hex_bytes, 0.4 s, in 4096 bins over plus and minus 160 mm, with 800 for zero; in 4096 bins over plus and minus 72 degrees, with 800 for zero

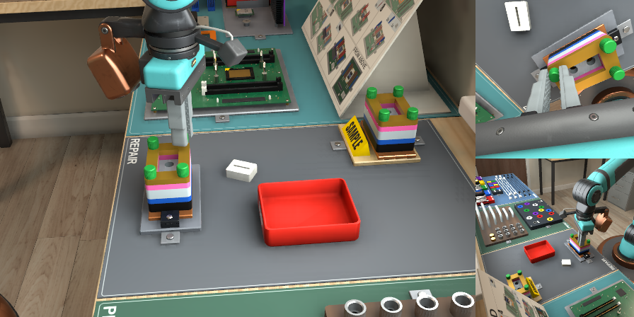R -90 419 712, 0 100 0, -23 0 -97, 14. Camera 506, -2 55 84, 100 3 0

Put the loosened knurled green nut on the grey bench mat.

9798CA7617FE7FCC5BFFF
